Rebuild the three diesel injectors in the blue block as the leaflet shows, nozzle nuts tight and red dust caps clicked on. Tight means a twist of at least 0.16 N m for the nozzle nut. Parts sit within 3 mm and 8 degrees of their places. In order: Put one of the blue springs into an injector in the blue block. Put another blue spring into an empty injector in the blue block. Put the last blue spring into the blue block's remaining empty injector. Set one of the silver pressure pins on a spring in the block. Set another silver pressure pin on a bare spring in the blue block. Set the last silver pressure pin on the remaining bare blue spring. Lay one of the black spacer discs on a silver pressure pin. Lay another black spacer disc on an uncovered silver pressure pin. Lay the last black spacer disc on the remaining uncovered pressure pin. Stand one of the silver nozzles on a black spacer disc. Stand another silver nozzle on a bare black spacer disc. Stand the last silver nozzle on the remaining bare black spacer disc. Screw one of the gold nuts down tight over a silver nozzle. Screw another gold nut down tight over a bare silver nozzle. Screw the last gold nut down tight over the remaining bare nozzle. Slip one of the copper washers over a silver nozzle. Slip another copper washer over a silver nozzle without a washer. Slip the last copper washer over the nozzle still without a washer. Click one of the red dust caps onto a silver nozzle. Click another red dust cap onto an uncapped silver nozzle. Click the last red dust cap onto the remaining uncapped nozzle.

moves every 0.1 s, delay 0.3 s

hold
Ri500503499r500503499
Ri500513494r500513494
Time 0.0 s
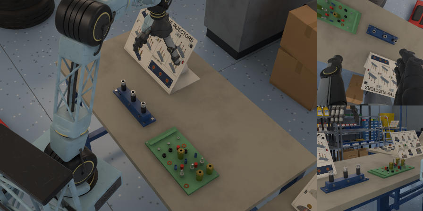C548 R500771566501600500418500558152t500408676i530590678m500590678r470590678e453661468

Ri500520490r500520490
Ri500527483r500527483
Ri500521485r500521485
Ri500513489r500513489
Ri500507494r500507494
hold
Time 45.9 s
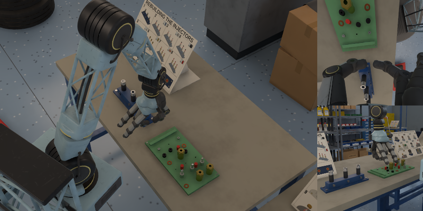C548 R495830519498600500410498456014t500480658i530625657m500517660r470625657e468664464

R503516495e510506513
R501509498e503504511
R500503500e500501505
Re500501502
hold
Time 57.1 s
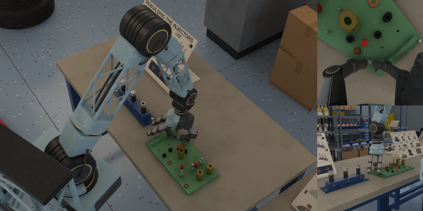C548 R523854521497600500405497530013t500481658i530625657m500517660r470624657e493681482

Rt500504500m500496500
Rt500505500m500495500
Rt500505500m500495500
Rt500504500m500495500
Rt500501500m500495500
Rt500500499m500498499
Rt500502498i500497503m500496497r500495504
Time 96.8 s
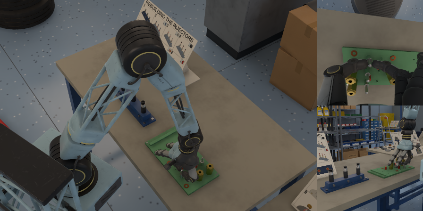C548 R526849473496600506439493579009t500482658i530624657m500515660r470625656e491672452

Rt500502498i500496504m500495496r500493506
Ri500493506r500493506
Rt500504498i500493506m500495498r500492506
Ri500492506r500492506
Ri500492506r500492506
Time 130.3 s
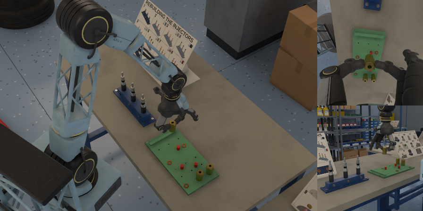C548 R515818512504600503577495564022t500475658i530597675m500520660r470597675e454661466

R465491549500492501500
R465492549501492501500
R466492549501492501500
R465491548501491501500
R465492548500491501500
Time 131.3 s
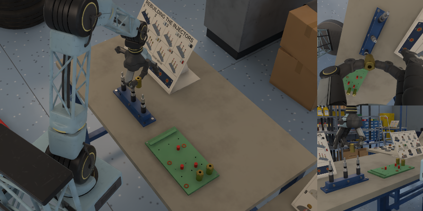C548 R478807563503600503555496583022t500475658i530595677m500520660r470594676e444662478

R471501540501494500500
R480509528
R490516515
R497514505
R499508501
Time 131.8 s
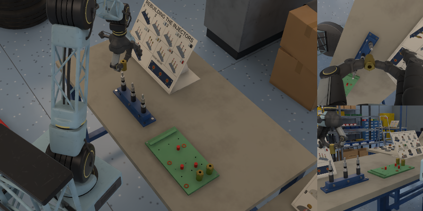C548 R461805586503600504544495590022t500475658i530595677m500520660r470594676e441667491

R500503499
hold
hold
hold
hold
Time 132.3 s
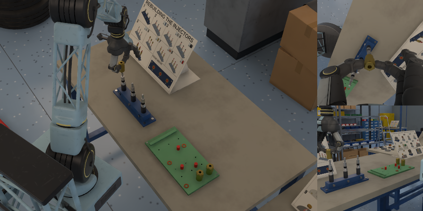C548 R460810589502600505544495590022t500475658i530595677m500520660r470594676e442670496

R501504500499500500500
R501508500498500500500
R501514501
R500518500
R500522499e498507513
R500523500
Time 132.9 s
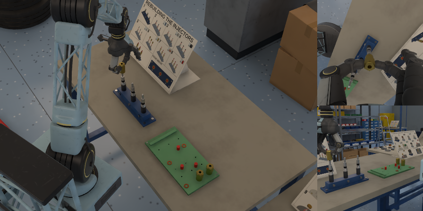C548 R460813589502600503544496590022t500475658i530595677m500520660r470594676e442671498

R500520500
R501517499
R500511499
R500507500
R500503500
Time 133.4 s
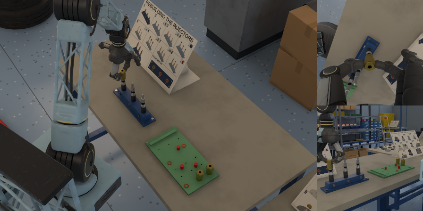C548 R460824589502600503544497590022t500475658i530595677m500520660r470594676e442674505

hold
hold
hold
R500500500
hold
hold
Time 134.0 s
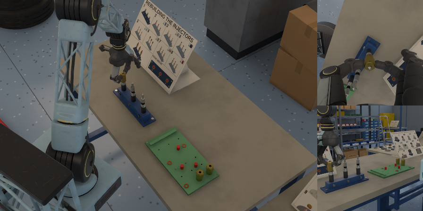C548 R460827589502600503544496590022t500475658i530595677m500520660r470594676e443676507

R500502500
R500504500
R500506499
R500505499
R500505500
hold
R500499500
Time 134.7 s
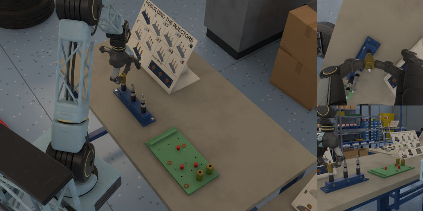C548 R460829589502600503544497590022t500475658i530595677m500520660r470594676e443676508

hold
hold
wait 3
R501500501500511499500
R501500501500524499500
R501500500500534500500
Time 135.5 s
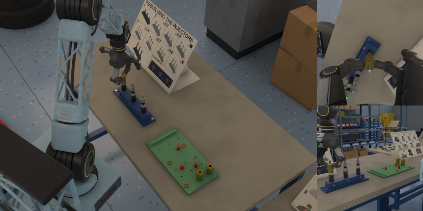C548 R460829589502600503544496590022t500475658i530595677m500520660r470594676e443677508

R501500500500539500500
R501500500500535500500
R501500500500527499500
R501498500500515500500
R500497500
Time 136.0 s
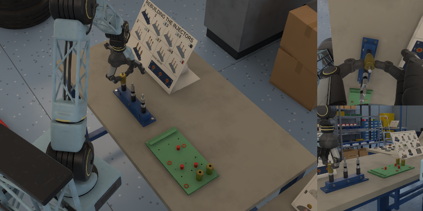C548 R460829589503600502578496562022t500475658i530595677m500520660r470594676e437677510

hold
hold
hold
R501500500t500503499m500495498
R500501499t500499500m500499500
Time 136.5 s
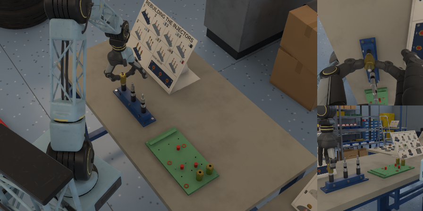C548 R460829588503600501591496541022t500474658i530595677m500520660r470594676e434677510

R496501497m500501500
R492502495t500499500
R492502490t500499500m500500499
R495501486t500498500m500498499
R498501482t500495500i500502499m500499498r500502499
R501501483i500516492m500499498r500514493
R516499495t500498500i500520488m500499498r500517491
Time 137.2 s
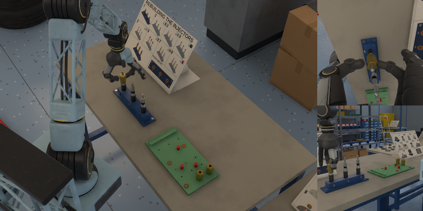C548 R459829587504600501591496541031t500473658i530595677m500527661r470594676e433677509

R530498508500500500500i500520487r500520488
R520499516i500515489r500517488
R498500517i500510492m500501500r500512491
R486499518r500507494
R489500524t500502499i500504497
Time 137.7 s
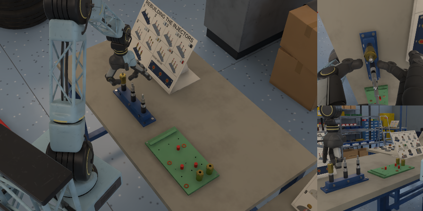C548 R465829583504600501591496541034t500469658i530614666m500527660r470611667e436676507

R495501525t500504498
R497500522t500506498r500501499
R484500505t500506498
R472502488
R481500481t500501500
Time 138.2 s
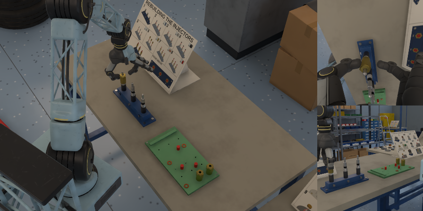C548 R462829593503600501591496541039t500466659i530623658m500528660r470624658e435679513

R501500483t500499500
R512500484
R510500479t500499500
R505500477m500496499
R505500480m500494499
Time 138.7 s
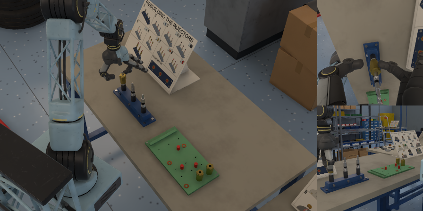C548 R454829591504600501591496541035t500471658i530625657m500530660r470624657e432678511

R518499493m500493499
R530498508m500496499
R520499516m500501500
R498500517
R486499518
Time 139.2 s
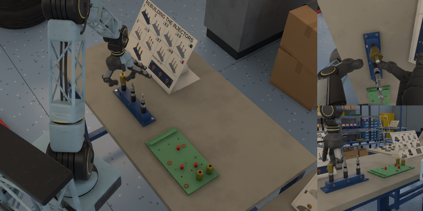C548 R461829582504600501591496541034t500470658i530625657m500527660r470624657e435675506

R488499526
R495501526
R497500521t500506498
R484500505
R472501489t500505499
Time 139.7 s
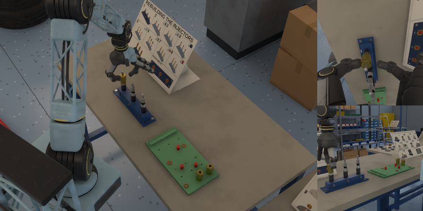C548 R462829590503600501591497541039t500466659i530625657m500528660r470624657e435678511

R481500482t500501500
R501500483t500499500
R512501483
R510501479t500499500
R505500477m500496499
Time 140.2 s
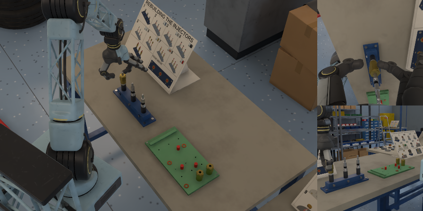C548 R454829591504600501591496541033t500471657i530625657m500528660r470624657e432678512

R505500480
R518499494m500494498
R530498508m500496499
R519499516m500500501
R498500516m500501501
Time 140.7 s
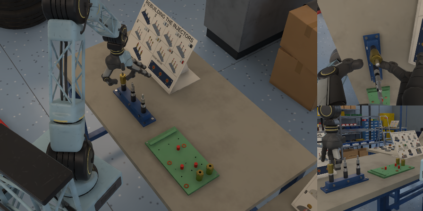C548 R458829583503600501591496541038t500470657i530625657m500531661r470624657e434675506

R487499518
R488499526m500501500
R495501526
R497500522t500506499
R484500506t500506499
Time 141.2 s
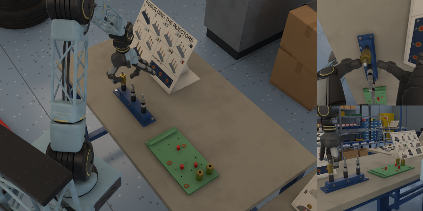C548 R463829587503600501591497541038t500466659i530625657m500527660r470624657e436677510

R472501489t500505499
R481500481t500501500
R501500482t500499500
R511501483
R510501479m500497499
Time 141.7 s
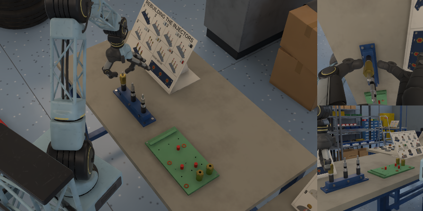C548 R456829593503600501591497541034t500471658i530625657m500528660r470624657e432679513

R505500478m500496499
R505500480m500494498
R518499493m500494498
R530498508m500496499
R520499516m500500501
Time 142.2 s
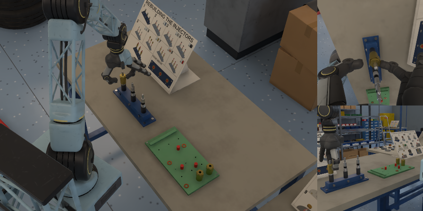C548 R458829584503600501591496541038t500470658i530625657m500532661r470624657e434676508

R498500516m500501501
R486499518
R488499526m500501500
R495500527t500504498
R497500522t500505498
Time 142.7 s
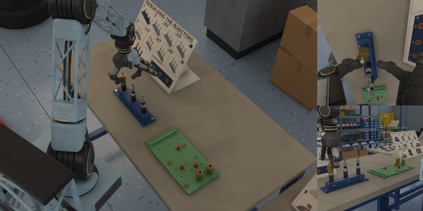C548 R465829585503600500591497541035t500468658i530625657m500527660r470624657e437677509

R484501505t500506498
R471502489
R481500482t500501500
R501499482
R512500483t500499501
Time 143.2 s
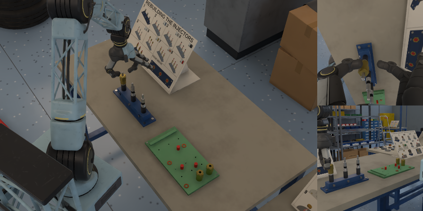C548 R460829595503600500591497541035t500470658i530625657m500528660r470624657e434680514

R510500479t500499500
R505500478m500496499
R502500479m500494498
R500500486m500493498
hold
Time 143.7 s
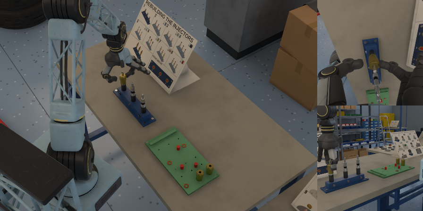C548 R458829586504600501591496541038t500471658i530625657m500532661r470624657e433676509

Rm500499500
Rm500502500
R503499501
R518499507
R531499513
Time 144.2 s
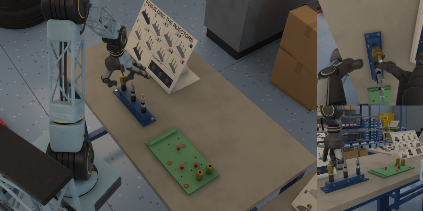C548 R458829581503600501591496541032t500470658i530625657m500526660r470624657e434674506

R520500516
R498500516
R486499518
R487499525
R495501526
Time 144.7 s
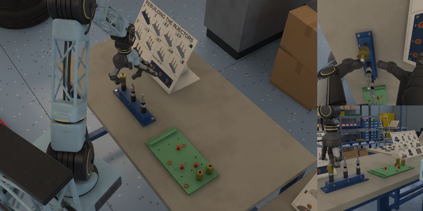C548 R467829585503600501591497541035t500470658i530625657m500528660r470624657e438677509

R496500522t500506498
R484501506t500506498
R472502489
R481500482t500501500
R501500482t500499500
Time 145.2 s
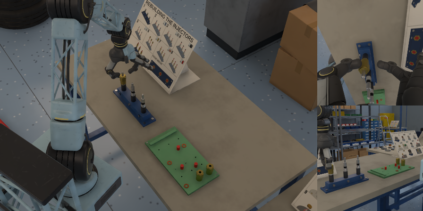C548 R461829595504600501591496541037t500468658i530625657m500528660r470624657e435680514

R512500483
R510500479t500499500
R505500478m500496500
R504500480m500494499
R510499493m500494499
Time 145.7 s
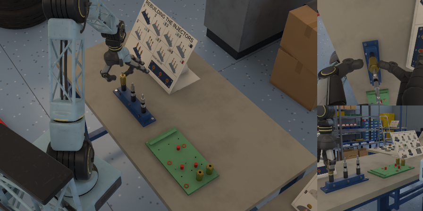C548 R457830588504600501591496541037t500470657i530625657m500531660r470624657e433677510

R516498507m500495499
R511499520m500499500
R501500525m500501500
R496500528m500502500
R497500527t500501500
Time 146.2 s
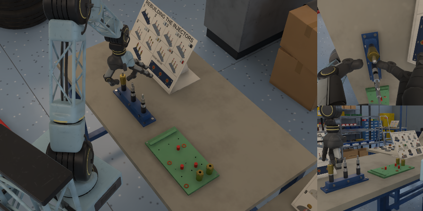C548 R462829583503600501591496541033t500470657i530625657m500527660r470624657e435675507

R491501512
R483501493t500503499
R487500480
R500500476t500501500
R506500475
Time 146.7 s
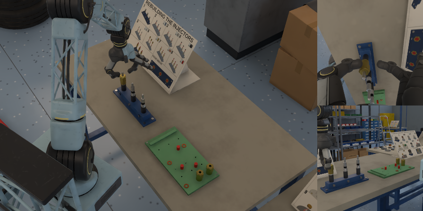C548 R460829595503600500591497541036t500469658i530625657m500528660r470624657e435680514

R505500475
R509499487m500497499
R516498503m500496499
R512499517m500498500
R500500524m500499500
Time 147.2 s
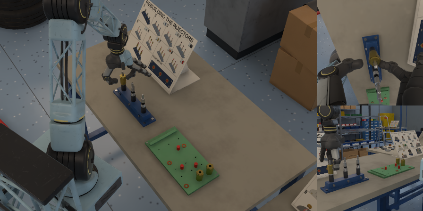C548 R459829583503600501591496541037t500470658i530625657m500531661r470624657e434675507

R495500528m500501500
R497500528m500501500
R491501513
R483502494t500503499
R488500480t500501499
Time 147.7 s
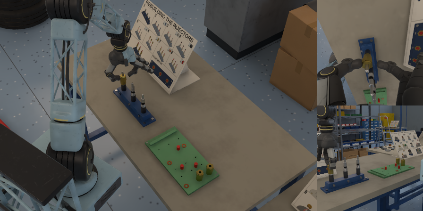C548 R461829591503600501591497541037t500467659i530625657m500527660r470624657e435679512

R500500476
R506500474
R504500475
R509499486500498500500m500496499
R515499501500496500500
